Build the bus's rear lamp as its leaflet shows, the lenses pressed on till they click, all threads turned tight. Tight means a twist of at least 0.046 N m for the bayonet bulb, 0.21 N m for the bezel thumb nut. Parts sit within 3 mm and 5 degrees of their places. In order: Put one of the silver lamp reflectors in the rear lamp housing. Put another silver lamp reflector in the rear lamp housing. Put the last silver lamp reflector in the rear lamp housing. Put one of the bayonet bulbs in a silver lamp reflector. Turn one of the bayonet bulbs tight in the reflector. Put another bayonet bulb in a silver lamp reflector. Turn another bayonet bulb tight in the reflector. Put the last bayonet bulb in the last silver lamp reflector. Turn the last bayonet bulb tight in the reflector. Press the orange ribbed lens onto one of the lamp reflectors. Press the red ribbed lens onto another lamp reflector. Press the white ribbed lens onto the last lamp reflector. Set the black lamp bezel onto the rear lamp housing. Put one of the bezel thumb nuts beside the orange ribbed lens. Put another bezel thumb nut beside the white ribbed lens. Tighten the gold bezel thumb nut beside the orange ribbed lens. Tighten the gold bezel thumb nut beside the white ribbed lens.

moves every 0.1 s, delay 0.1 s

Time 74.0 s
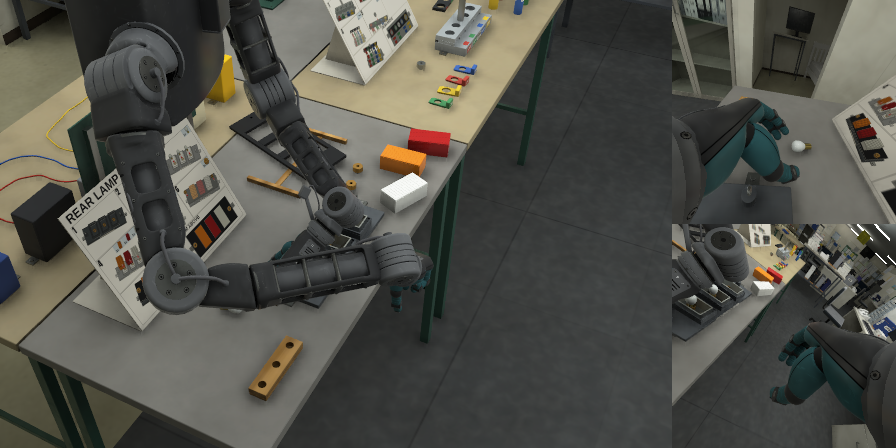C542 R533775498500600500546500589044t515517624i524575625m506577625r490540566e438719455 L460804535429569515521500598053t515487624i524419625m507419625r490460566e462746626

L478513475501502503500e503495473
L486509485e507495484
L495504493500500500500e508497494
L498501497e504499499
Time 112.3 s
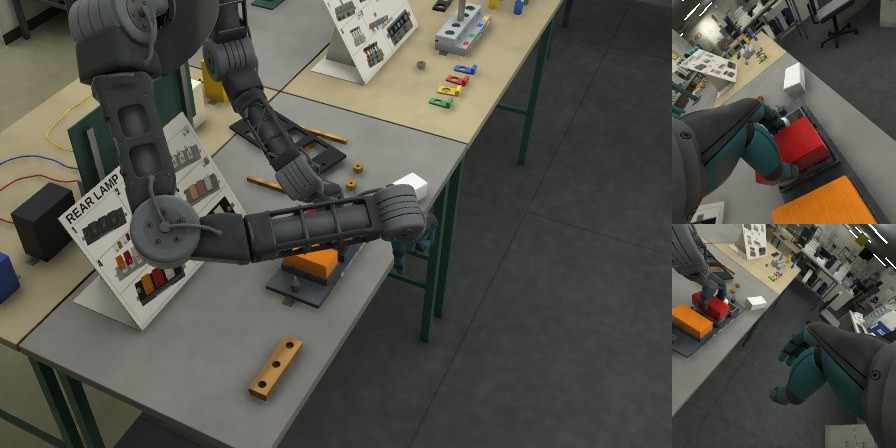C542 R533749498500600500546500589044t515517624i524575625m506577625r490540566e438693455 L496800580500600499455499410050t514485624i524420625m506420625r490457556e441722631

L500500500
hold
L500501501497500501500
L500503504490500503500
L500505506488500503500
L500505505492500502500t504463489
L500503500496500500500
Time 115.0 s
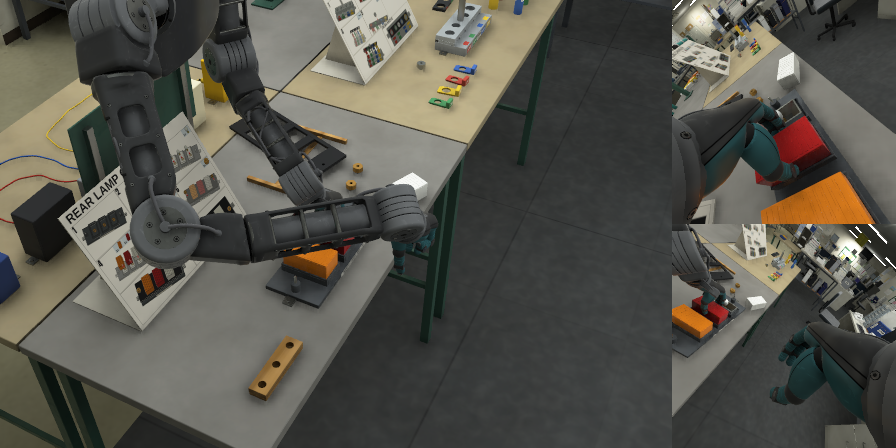C542 R533749497500600500546500589044t515517624i524575625m506577625r490540566e438693455 L496806580497600496456495410050t515485624i524421625m506421625r490457556e442722630

hold
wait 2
L500505499
L500508499
L500511500
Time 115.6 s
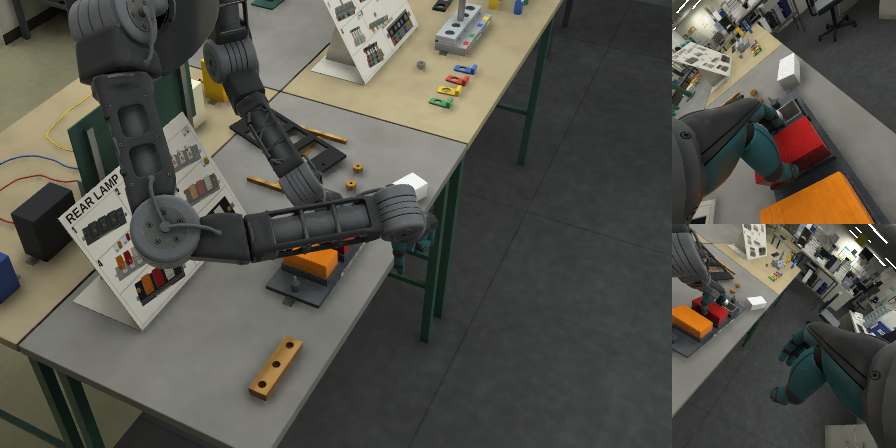C542 R533749498500600500546500589044t515517624i524575625m506577625r490540566e438693455 L496807580498600496456496410049t515486624i523421625m506421625r490457556e442722629

L499513500t503462489
L500513500
L499513500
hold
L499512500
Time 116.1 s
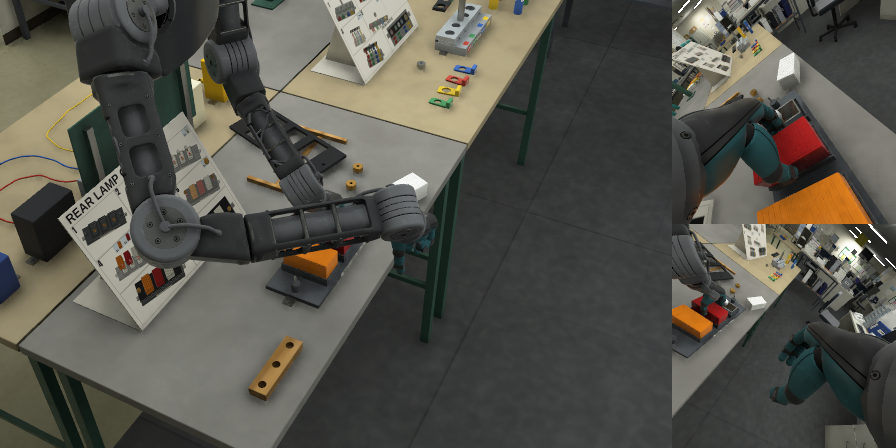C542 R533749498500600500546500589044t515517624i524575625m506577625r490540566e438693455 L497807580498600496456496410049t513487624i523422625m506422624r490457556e442722629

L499507500
L498502500
L499499500
L499496500
L500496499
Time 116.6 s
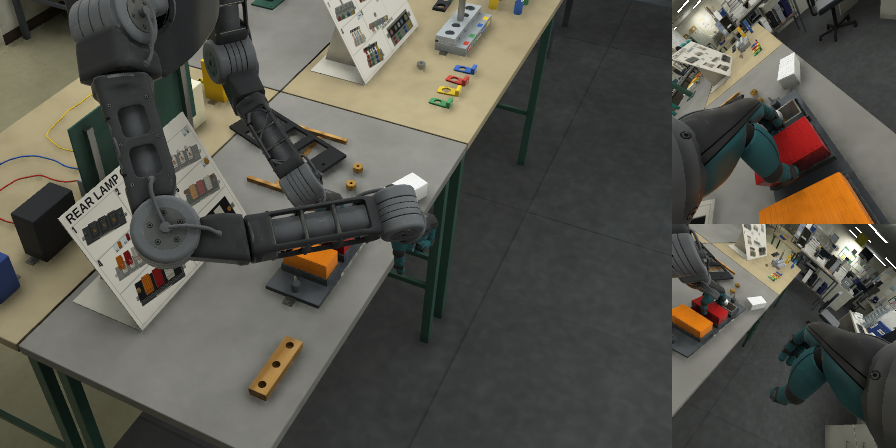C542 R533749497500600500547500589044t515517624i524575625m506577625r490540566e438693455 L496807580497600496456496410050t515487624i523422625m506422624r490457556e442722629

hold
hold
Lt502470494i499514498m499514497
L500496500t500490499i500505499m500505499
L500495500t500501500i500499500m500499500
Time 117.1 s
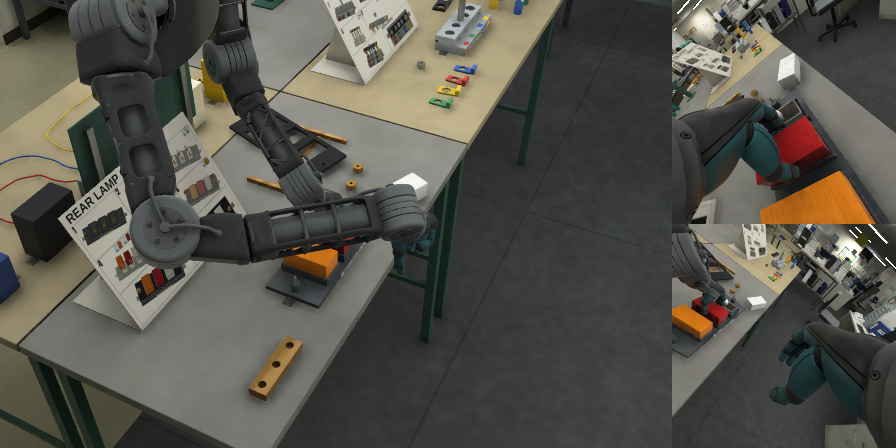C542 R532749497500600500546500589044t515517624i524575625m506577625r490540566e438693455 L496806580497600497456496410051t515487624i524421625m506421625r490457556e441722629

L501494500t500503500i500497500m500497500e502500504
L501488500t500505500i500495500m500495500e501501506
L500483500t500513499i500487500m500487500r500502504e499501507
L499478501t500510500i500491500m500491500r500503506
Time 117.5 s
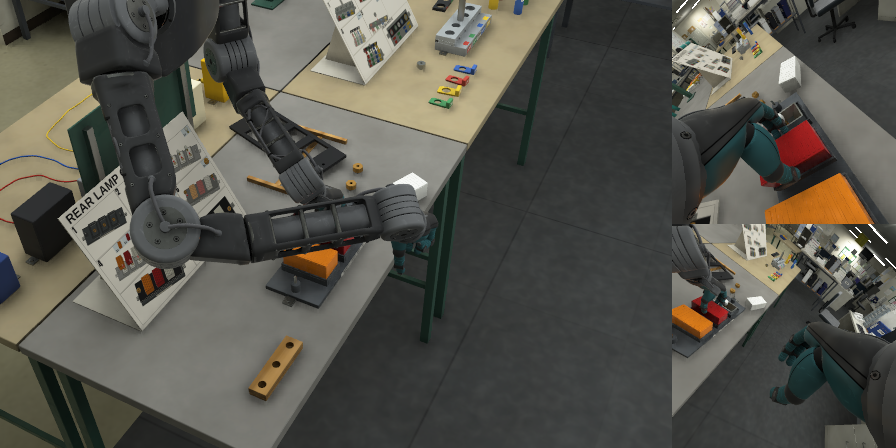C542 R533749498500600500546500589044t515517624i524575625m506577625r490540566e438693455 L496802580497600496456495411064t515493624i524414625m506415625r490457557e441722631

L499476501t500505500m500495500r500503507
L500477501t500499500r500501505
L500481501i500501500r500500504
L500488501t500498500
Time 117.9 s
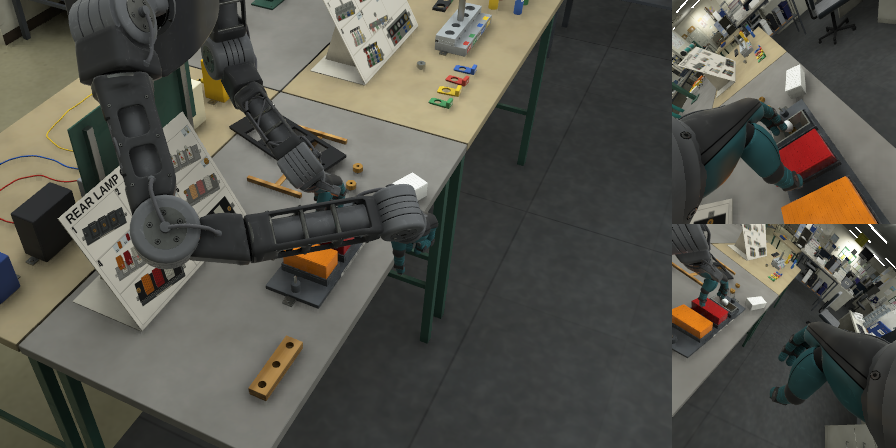C542 R532749498500600500546500589044t515517624i524575625m506577625r490540566e438693455 L496792580497600496455495411073t515498624i524409625m506409625r490460564e440722634

hold
hold
hold
L505495509
L511490519
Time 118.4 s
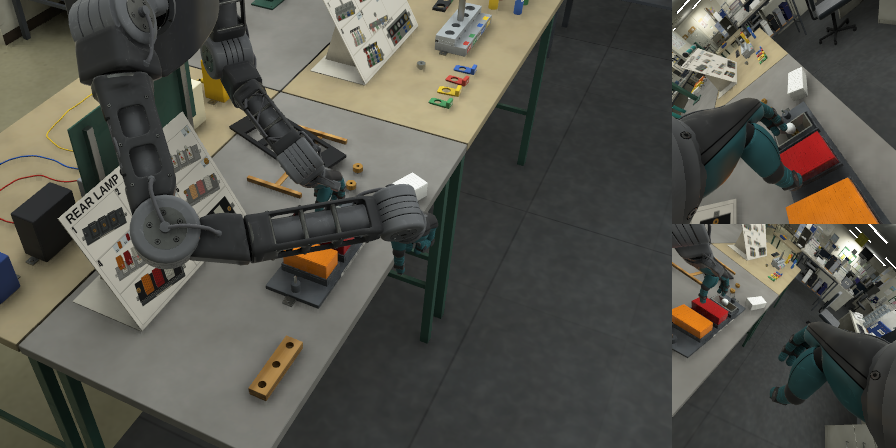C542 R533749498500600500546500589044t515517624i524575625m506577625r490540566e438693455 L496791580497600496455495411072t515497624i524410625m506409625r490460566e440722635

L517485531
L519483536e505498529
L519482538e506497530
L519482537e505496528
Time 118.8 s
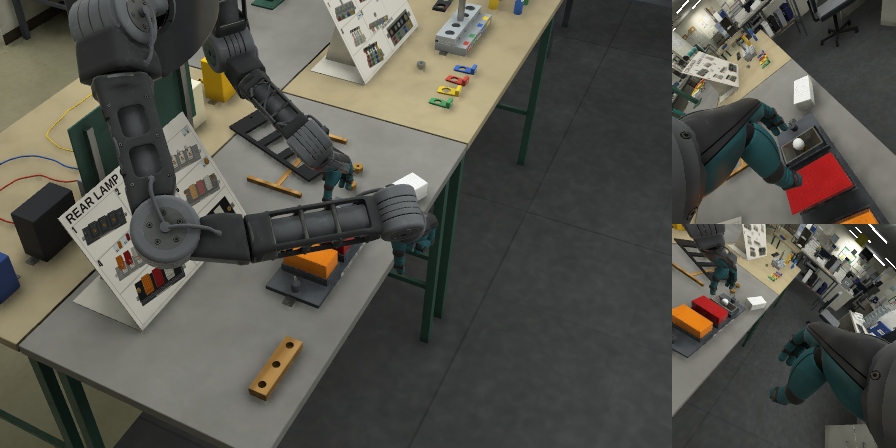C542 R532749497500600500546500589044t515517624i524575625m506577625r490540566e438693455 L503785592497600496455495411072t515497624i524410625m506409625r490460566e441722646

L515485530500499501500e504496522
L512489523
L507494512
hold
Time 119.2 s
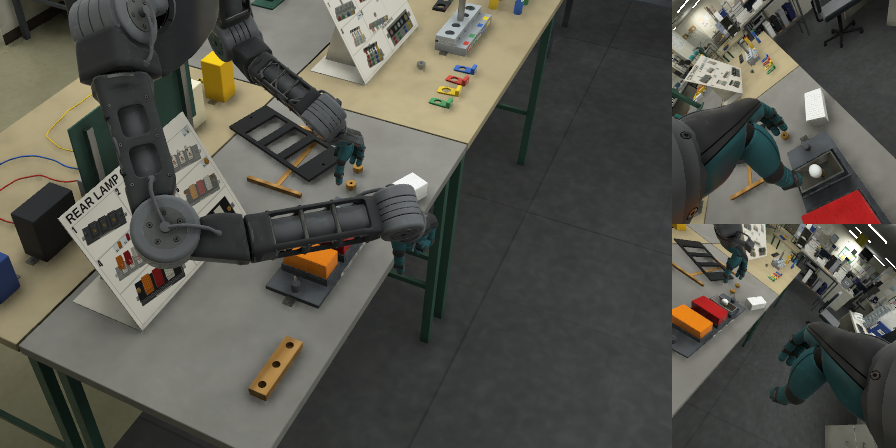C542 R533749498500600500546500589044t515517624i524575625m506577625r490540566e438693455 L509779604497600495456494410072t515497624i524410625m506409625r490460566e442720653

hold
hold
L504494502501508499500
L507486504501515499500
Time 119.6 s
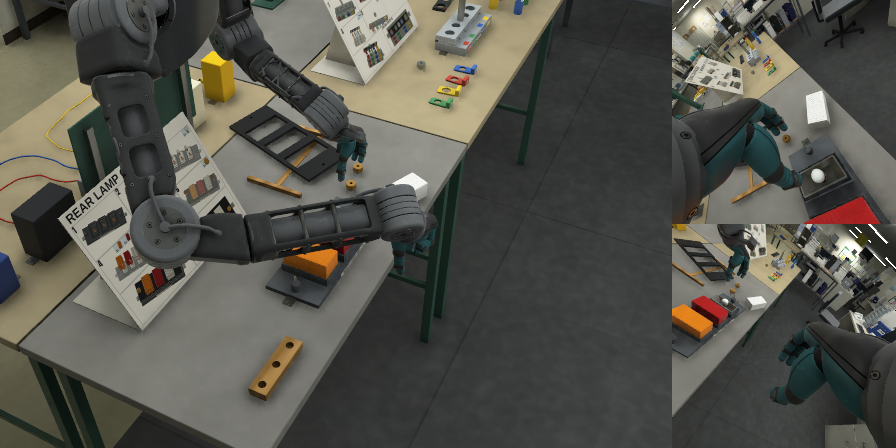C542 R533749498500600500546500589044t515517624i524575625m506577625r490540566e438693455 L509779604497600496456495411072t515497624i524410625m506409625r490460566e442720654

L511481506500522499500
L512480506500527500500
L512480506500529499500
L511480506500529499500e515483538
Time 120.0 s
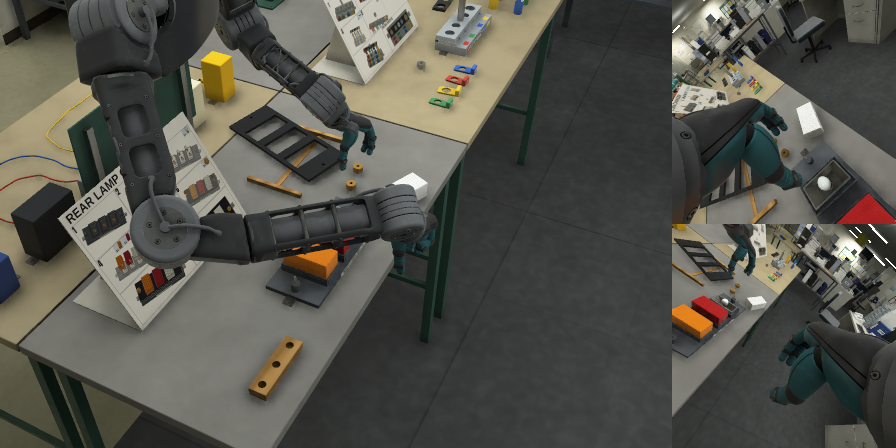C542 R533749498500600500546500589044t515517624i524575625m506577625r490540566e438693455 L513771606496600498429496430072t515497624i524410625m506409625r490460566e446716667

L509482505500529499500e516480538
L510483506500530499500
L509483505500530500500
L509483505500529500500
